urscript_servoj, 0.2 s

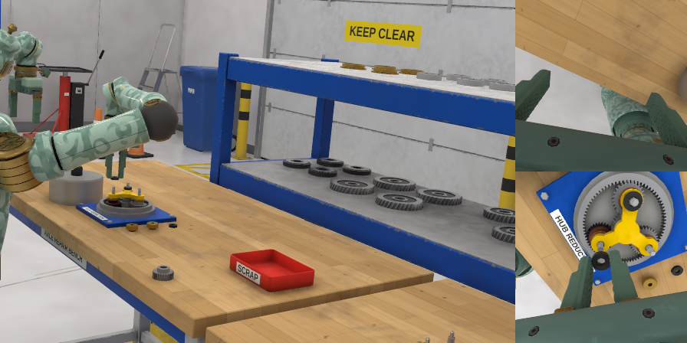R joints 132 38 -95 111 -104 112 -27, 472 -142 118, 0 0 -100, 89 -45 0, 20. L joints 148 56 -107 94 164 -135 88, 510 338 198, 0 1 -100, 0 -100 -1, 110. Torso joints 177. Base. Camera -782 -1636 537, 76 62 -19, 64 -76 9
servoj([2.3017, 0.6581, -1.6661, 1.9421, -1.8207, 1.9634, -0.4746]) # right
rq_move(208) # right
servoj([2.5752, 0.9715, -1.8695, 1.6357, 2.8576, -2.3493, 1.5356]) # left
rq_move(0) # left
set_torso([0.177])
set_base([0.000, 0.000, 0.0000])

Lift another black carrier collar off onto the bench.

servoj([2.3497, 0.7397, -1.6797, 1.9663, -1.8124, 2.0073, -0.5508]) # right
rq_move(254) # right
servoj([2.5760, 0.9696, -1.8697, 1.6363, 2.8583, -2.3489, 1.5375]) # left
set_base([0.000, 0.000, -0.0003])
